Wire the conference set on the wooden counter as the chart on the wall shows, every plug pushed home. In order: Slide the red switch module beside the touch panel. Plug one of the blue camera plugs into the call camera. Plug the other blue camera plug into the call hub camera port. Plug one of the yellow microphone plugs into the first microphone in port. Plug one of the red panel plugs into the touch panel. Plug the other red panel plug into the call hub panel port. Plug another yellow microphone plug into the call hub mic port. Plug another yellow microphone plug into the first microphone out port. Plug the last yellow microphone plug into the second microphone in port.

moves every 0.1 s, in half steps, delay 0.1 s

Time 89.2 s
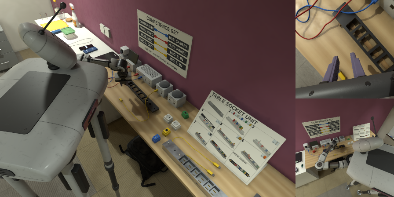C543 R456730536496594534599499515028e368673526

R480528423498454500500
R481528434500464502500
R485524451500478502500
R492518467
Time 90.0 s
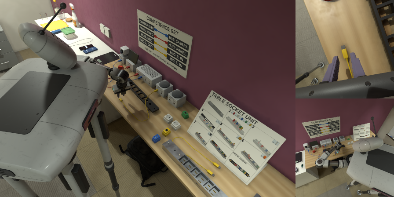C543 R451738518485594531589500545028e375673529

R500502500500498500500
R498516501500492500500
R497532503500486500500
R497544503500488500500
R499548504500492500500e506522508
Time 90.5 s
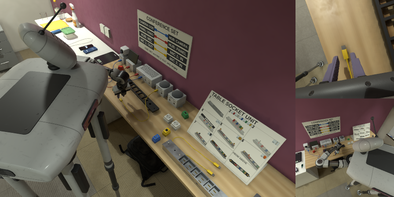C543 R451741518483594530587500549028e375674529

R500542502e505516505
R500530500
R500516500
hold
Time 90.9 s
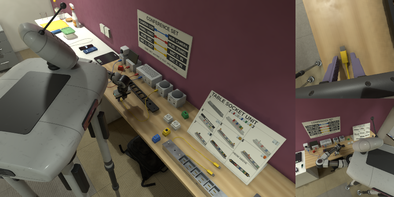C543 R451749519482594529585500553028e377678530

R500500500
R500500500500500500472
hold
hold
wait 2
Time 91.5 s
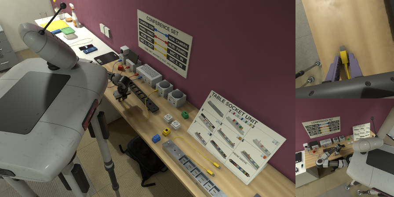C543 R451750519482594529585500553014e377678530

hold
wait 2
R502486499
R507468498
R511440497500504500500
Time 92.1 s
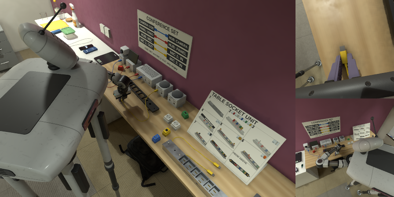C543 R451748518482594529585500552014e377678530

R515416496500512500500e500456492
R520392495500526500500e499444485
R524376494500540500500
R532368497500550500500
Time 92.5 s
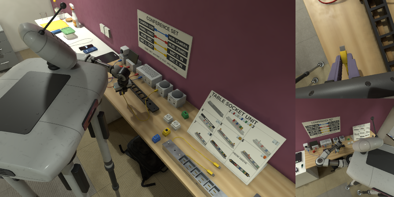C543 R454730517486594531591500541014e377670529

R538368505500556502500
R550384522501558502500
R564406542504558501500
R576442568504560499500e533506510
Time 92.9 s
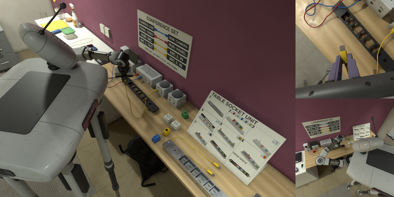C543 R463705520499594534600500504014e377663527

R584476584502560499500e531526518
R581522590500560500500e527550523
R574560586498558501500e523564524
R558596574498558501500e509580521
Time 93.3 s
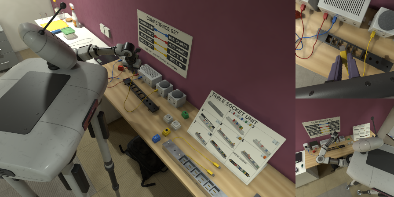C543 R479702536513594532593500463014e384668530

R541616559498558500500e494588515
R528626546500558498500e486592509
R520622536500552498500e481586504
R514608526500538500500e487570501
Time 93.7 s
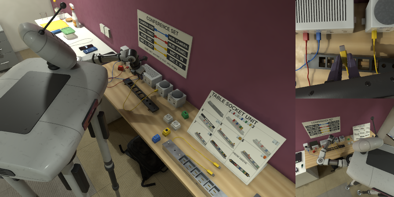C543 R487725548524594524571500430014e384684533

R509586521500524500500e494550499
R507562514
R506538510
R503522503500502500500
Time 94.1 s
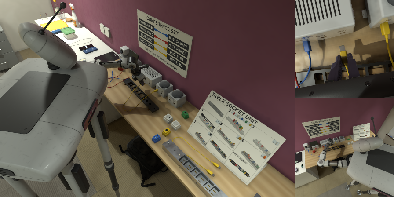C543 R489740552527594520560500420014e383695533

hold
hold
hold
R508502502
R516504504
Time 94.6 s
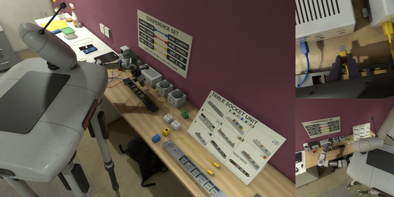C543 R489742552527594520559500420014e383697533

R521506505
R521506507
R519504507
R515502508
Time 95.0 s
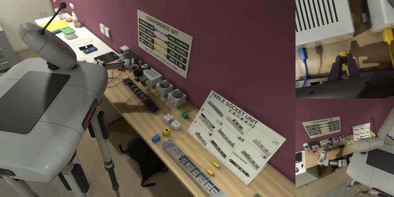C543 R493743553527594520559500420014e387697534

R513500507
R511500507
R509500506
R508500508
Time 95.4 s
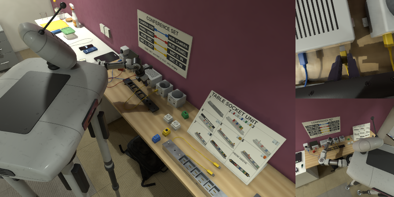C543 R496743555527594520559500420014e390697535

R510500509
R512500509
R514500510
R514500510
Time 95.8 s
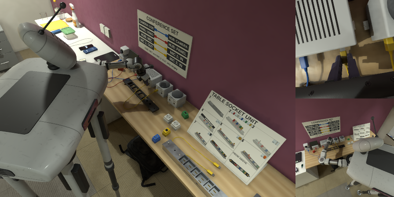C543 R498743556527594519559500420014e391697535

R516500512
R517500514
R516500512
R512500509
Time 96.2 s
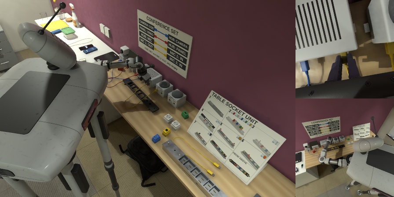C543 R499743557526595519559500420014e394697536

R507500506e498496500
R503500503e490492500
R502500500e494498499
Re500502500
